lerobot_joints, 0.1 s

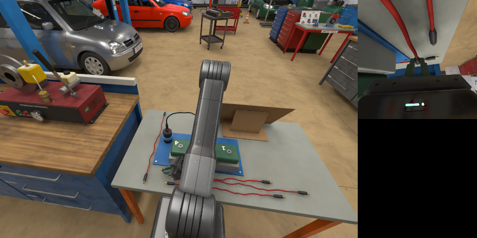R joints 6 66 117 98 46 -2, 335 140 43, 14 70 -70, -98 22 2, 14. Torso joints 541. Base. Camera -85 12 802, 74 11 -67, 14 -99 0
{"j1.pos": 5.8, "j2.pos": 65.7, "j3.pos": 116.7, "j4.pos": 98.1, "j5.pos": 45.8, "j6.pos": -2.0, "grip.pos": 13, "t1.pos": 540.9, "forward.pos": 0.0, "left.pos": 0.0, "turn_left.pos": 0.0}

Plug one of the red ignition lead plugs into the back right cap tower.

{"j1.pos": -1.3, "j2.pos": 54.2, "j3.pos": 119.0, "j4.pos": 84.7, "j5.pos": 35.5, "j6.pos": 14.5, "grip.pos": 0, "t1.pos": 540.9, "forward.pos": 0.0, "left.pos": 0.1, "turn_left.pos": 0.0}
